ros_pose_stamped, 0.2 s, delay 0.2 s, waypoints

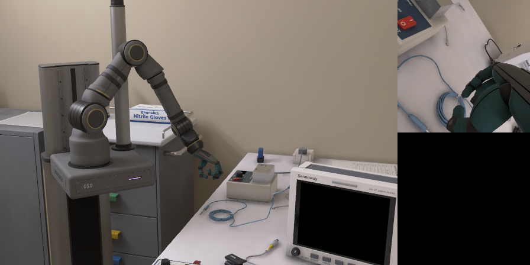R 156 405 109, 9 -7 -99, 73 68 2, 8, tips 14 25 90, 15 53 91, 5 37 62. Camera 1774 -449 739, -87 43 -24, 45 89 -1
pose: {position: {x: 0.1558, y: 0.4049, z: 0.1087}, orientation: {x: 0.400, y: 0.915, z: -0.015, w: 0.055}}
gripper: {position: 0.0078}
thumb: {thumb_x: 0.0145, thumb_y: 0.0245, thumb_z: 0.0898}
index: {index_x: 0.0150, index_y: 0.0533, index_z: 0.0914}
middle: {middle_x: 0.0052, middle_y: 0.0367, middle_z: 0.0621}

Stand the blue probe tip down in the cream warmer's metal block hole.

pose: {position: {x: 0.1455, y: 0.3983, z: 0.0556}, orientation: {x: 0.397, y: 0.916, z: -0.024, w: 0.055}}
gripper: {position: 0.0098}
thumb: {thumb_x: 0.0143, thumb_y: 0.0227, thumb_z: 0.0902}
index: {index_x: 0.0146, index_y: 0.0553, index_z: 0.0922}
middle: {middle_x: 0.0054, middle_y: 0.0362, middle_z: 0.0629}
